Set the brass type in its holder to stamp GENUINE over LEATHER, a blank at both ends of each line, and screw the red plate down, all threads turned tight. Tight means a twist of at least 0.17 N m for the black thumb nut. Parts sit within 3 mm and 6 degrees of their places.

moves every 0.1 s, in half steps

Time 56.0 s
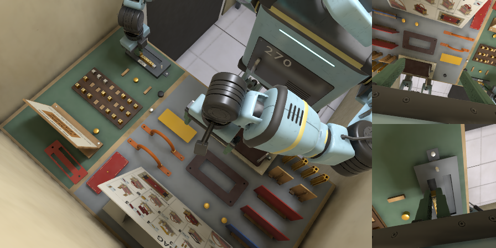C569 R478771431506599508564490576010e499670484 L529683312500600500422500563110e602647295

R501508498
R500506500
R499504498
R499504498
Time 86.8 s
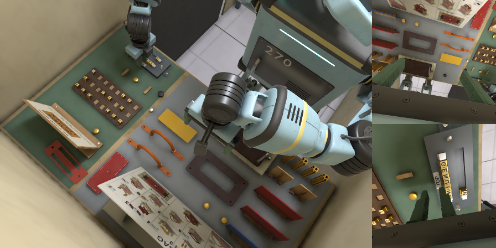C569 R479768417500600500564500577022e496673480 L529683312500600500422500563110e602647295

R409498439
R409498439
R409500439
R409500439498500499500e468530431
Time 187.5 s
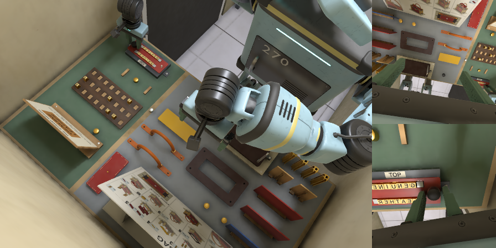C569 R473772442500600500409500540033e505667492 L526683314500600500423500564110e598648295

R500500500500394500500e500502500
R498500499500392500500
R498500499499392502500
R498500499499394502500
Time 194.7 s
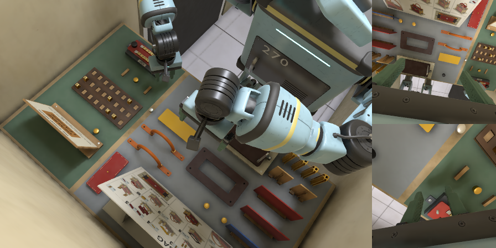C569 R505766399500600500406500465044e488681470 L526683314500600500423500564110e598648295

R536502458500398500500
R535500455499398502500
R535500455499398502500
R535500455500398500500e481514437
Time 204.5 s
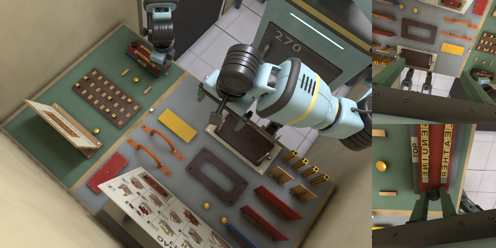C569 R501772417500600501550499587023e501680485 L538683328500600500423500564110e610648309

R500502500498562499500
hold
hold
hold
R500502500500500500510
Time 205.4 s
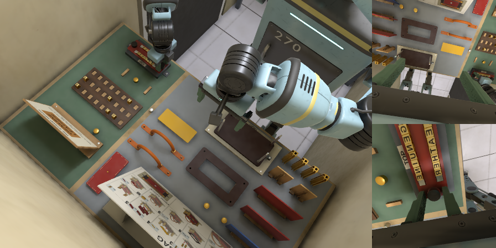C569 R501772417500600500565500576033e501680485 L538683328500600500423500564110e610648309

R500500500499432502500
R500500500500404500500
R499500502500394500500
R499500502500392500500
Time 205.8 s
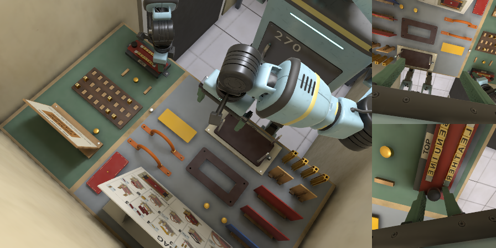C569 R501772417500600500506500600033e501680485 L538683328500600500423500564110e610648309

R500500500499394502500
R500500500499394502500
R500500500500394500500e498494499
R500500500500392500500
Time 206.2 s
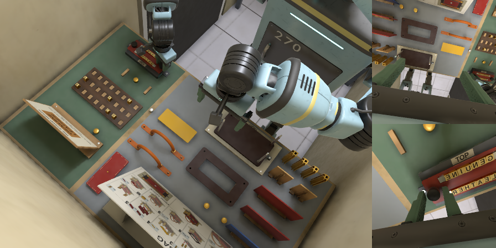C569 R501772418500600500432500573033e501680485 L538683328500600500423500564110e610648309

R498500499499394502500
R499500502499394502500
R500500500499392502500
R500500500501394502500
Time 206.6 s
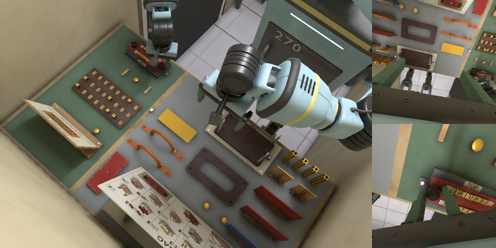C569 R501772418500600499400500500033e501680486 L538683328500600500423500564110e610648309

R500500500502394501500
R500500500500392500500
R498500499499392502500
R498500499499394502500e497494495
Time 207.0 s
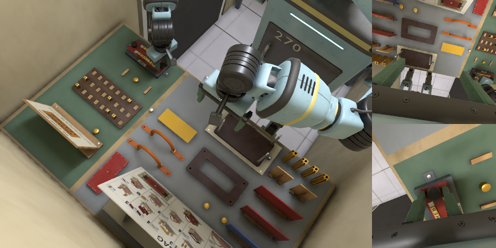C569 R501772418500600500431500428033e501680485 L538683328500600500423500564110e610648309

R501500498500394500500
R499500498500392500500
R500502500499394502500
R500500500499394502500
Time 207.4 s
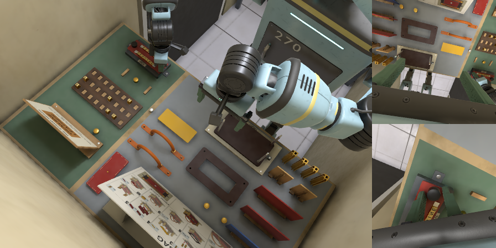C569 R501772417500600500505500400033e500679485 L538683328500600500423500564110e610648309

R500498500499392502500
R501500498499392502500
R500500500500394500500
R502500501500418500500
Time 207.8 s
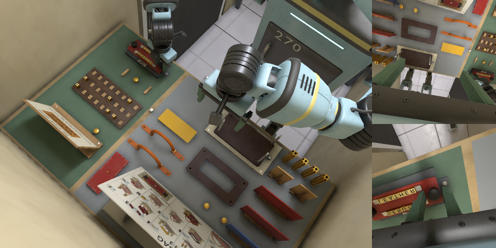C569 R501772417500600500576500435033e500679485 L538683328500600500423500564110e610648309

R500500500500460500500
R500500500
hold
R500500500500502500467
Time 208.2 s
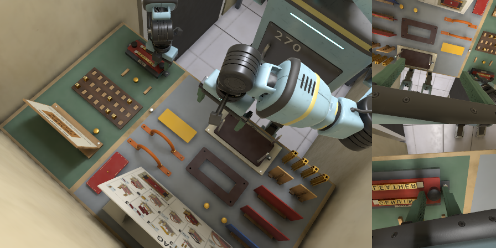C569 R501772417500600500586500450033e500680485 L538683328500600500423500564110e610648309

hold
hold
hold
R500500500500524500500
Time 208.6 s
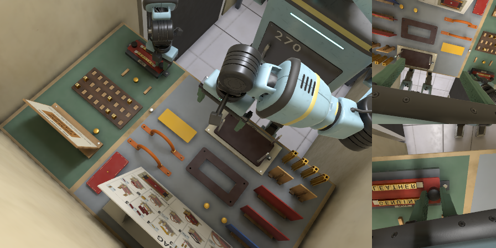C569 R501772417500600500585500447023e500680485 L538683328500600500423500564110e610648309

R500500500500566500500
R499500502500596500500
R499500502500606500500e499496498
R499500502501608498500
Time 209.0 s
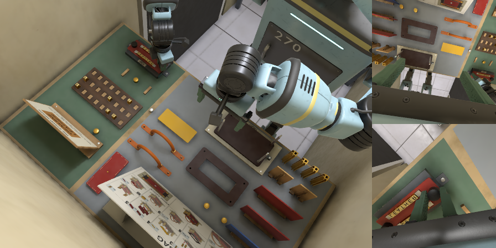C569 R501772417500600500529500404023e500679485 L538683328500600500423500564110e610648309

R499500502501606498500
R499500502501606498500
R499500502501606498500
R499500502501608498500
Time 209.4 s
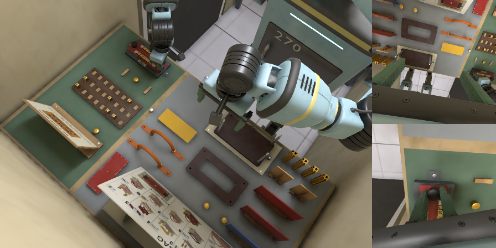C569 R501772417500600500451500413023e500680485 L538683328500600500423500564110e610648309

R499500502501608498500
R499500502501606498500
R499500502501606498500
R500500500501608498500
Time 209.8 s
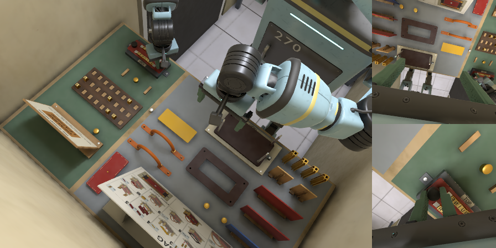C569 R501772417500600500403500476023e501680485 L538683328500600500423500564110e610648309

R500500500501606498500
R500500500501606498500e497496495
R500500500501606498500
R500500500499608498500
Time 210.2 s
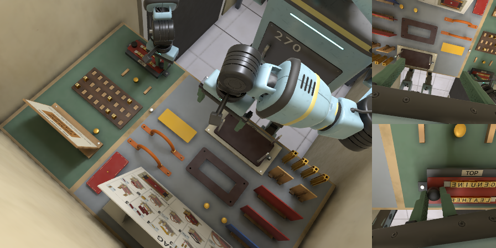C569 R501772417499600500416499554023e501680485 L538683328500600500423500564110e610648309

R500500500499608498500
R500500500499606498500
R500500500499606498500
R500500500499606498500
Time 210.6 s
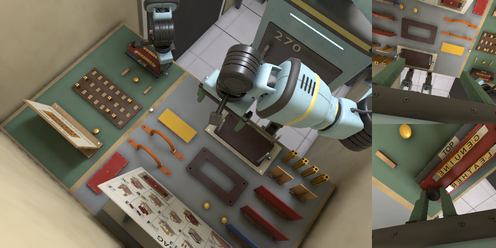C569 R501772417499600501482499598023e501680485 L538683328500600500423500564110e610648309

R500500500499608498500
R500500500499608498500
R500500500499608498500
R500500500498582499500
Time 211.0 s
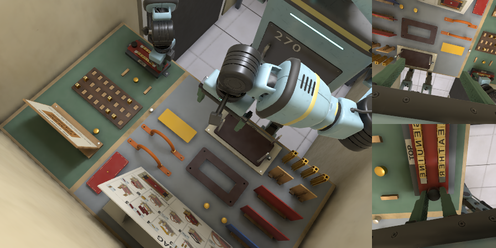C569 R501772417500600500557500582023e501681485 L538683328500600500423500564110e610648309

R500500500500538500500
R499500502500510500500
hold
hold
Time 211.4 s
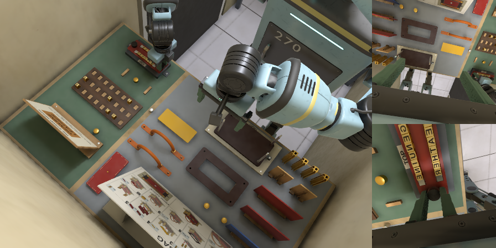C569 R501772417500600500565500576023e501681485 L538683328500600500423500564110e610648309

R499500502500500500510
hold
R500500500
hold
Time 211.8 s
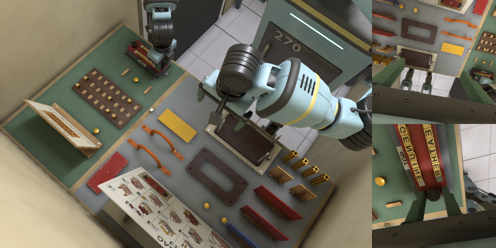C569 R501772417500600500565500576033e501681485 L538683328500600500423500564110e610648309

R501500498499474502500
R500500500499432502500e499494498
R500500500500404500500
R500500500500394500500
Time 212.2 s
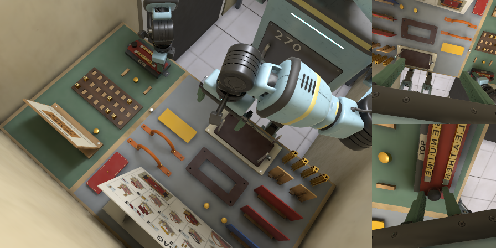C569 R501772417500600500517500599033e501680485 L538683328500600500423500564110e610647309

R501502502500392500500
R498498499499394502500
R500498500499394502500
R500500500500392500500
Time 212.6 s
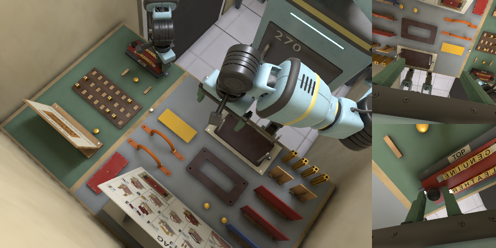C569 R501772417500600500440500580033e501680485 L538683328500600500423500564110e610648309

R499500502500394500500
R499500502499394502500
R498500499499394502500
R499500498499392502500e495492495
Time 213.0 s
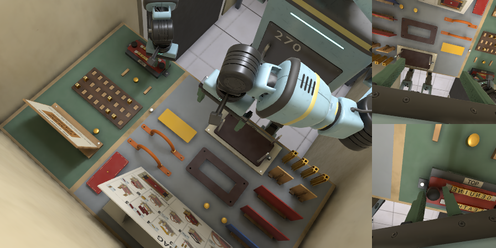C569 R501772418500600500401500511033e501680486 L538683328500600500423500564110e610648309

R500500500501392502500
R498498499499392502500
R500500500500394500500
R500500500500394500500
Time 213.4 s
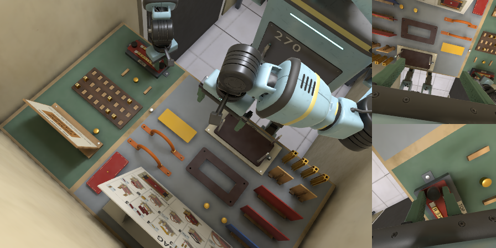C569 R501772417500600500424500435033e501679485 L538683328500600500423500564110e610648309

R500500500501394502500
R500500500499394502500
R501500498500394500500
R499500498499392502500
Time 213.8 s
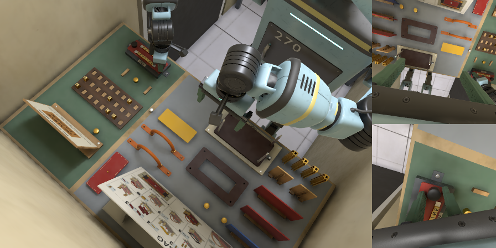C569 R501772417500600500495500400033e500679485 L538683328500600500423500564110e610648309

R501500498499392502500
R500500500500394500500
R500500500500394500500
R500500500499394502500
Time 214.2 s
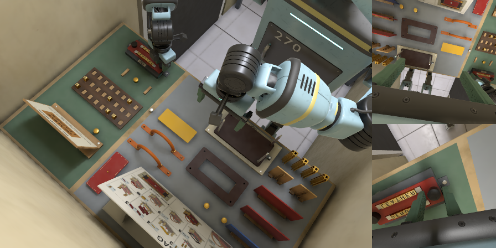C569 R501772417500600500569500428033e500680485 L538683328500600500423500564110e610648309

R502500501499418502500
R500500500500460500500
hold
hold
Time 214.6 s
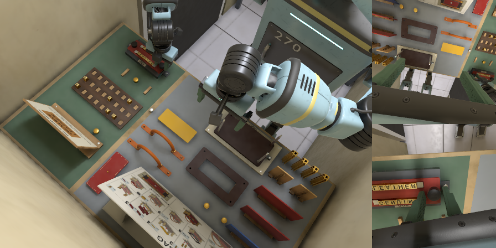C569 R501772417500600500586500450033e500680485 L538683328500600500423500564110e610648309

R500500500500500500466
hold
hold
R500500500
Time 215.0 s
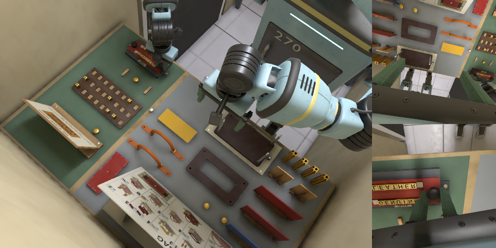C569 R501772417500600500587500450024e500680485 L538683328500600500423500564110e610648309

R500500500500526500500e499496498
R500500500500568500500
R500500500500596500500
R500500500500606500500
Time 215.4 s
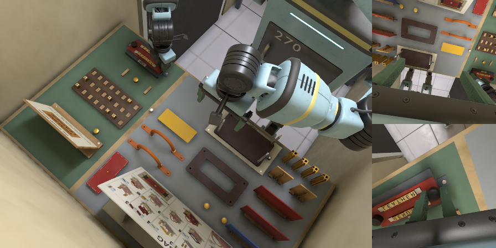C569 R501772417500600500548500412024e500679485 L538683328500600500423500564110e610648309

R500500500501608498500
R500500500501606498500
R500500500501606498500
R500500500499608498500
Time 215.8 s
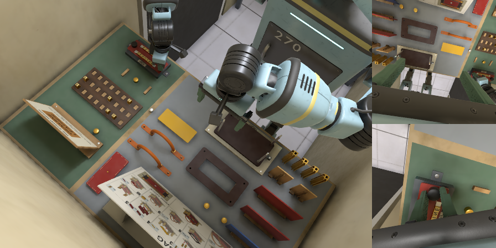C569 R501772417500600500469500405024e501680485 L538683328500600500423500564110e610648309

R500500500499608498500e499494498
R500500500501606498500
R500500500501606498500
R500500500501606498500
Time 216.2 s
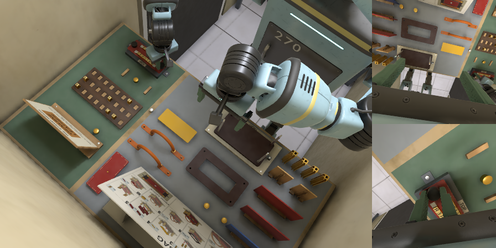C569 R501772417500600500410500457024e500679485 L538683328500600500423500564110e610648309

R500500500501608498500
R500500500501608498500
R500500500499606498500
R500500500499608498500
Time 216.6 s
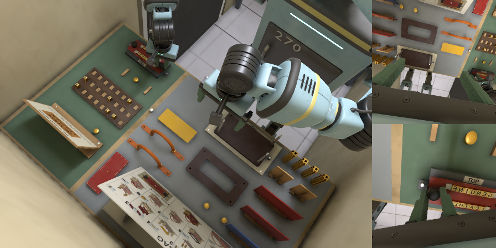C569 R501772417499600500407499536024e501680485 L538683328500600500423500564110e610648309

R500500500499608498500
R500500500499606498500
R500500500499606498500
R500500500499606498500
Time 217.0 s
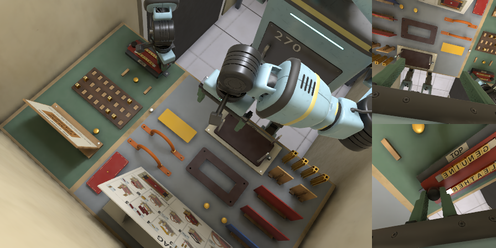C569 R501772417499600500462499592024e501680485 L538683328500600500423500564110e610648309

R500500500499608498500
R500500500499608498500e498492499
R500500500499606498500
R500500500499606498500
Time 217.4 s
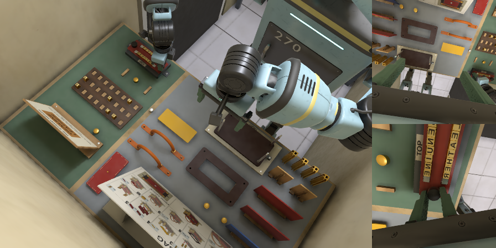C569 R501772417500600501541500591024e500680485 L538683328500600500423500564110e610648309

R500500500498582499500
R500500500498540499500
hold
hold
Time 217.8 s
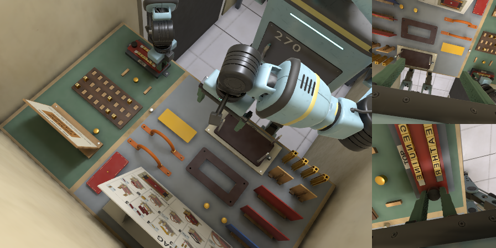C569 R501772417500600500565500576024e500680485 L538683328500600500423500564110e610648309

R500500500500500500510
R500500500500500500509
hold
hold
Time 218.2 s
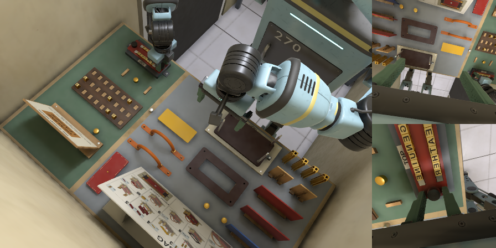C569 R501772417500600500565500576033e500680485 L538683328500600500423500564110e610648309

R500500500500492500500
R500500500500454500500
R500500500499414502500
R499500502499396502500
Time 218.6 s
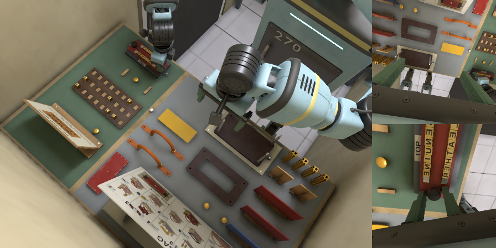C569 R501772417500600500526500597033e501680485 L538683328500600500423500564110e610648309

R501500502500394500500
R500500500500394500500
R500500500499394502500
R500500500499394502500
